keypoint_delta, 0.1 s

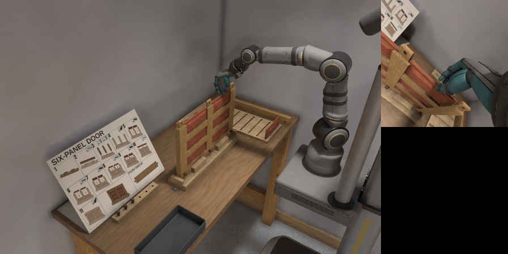R 130 670 1256, -4 100 -1, -83 -3 56, 9, tips 13 27 105, 17 49 106, 4 49 105. Base. Camera 979, 0 56 83, 100 0 0

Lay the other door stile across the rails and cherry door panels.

R524474533513501484487500517t500488499i500513499m500513500 B500500500
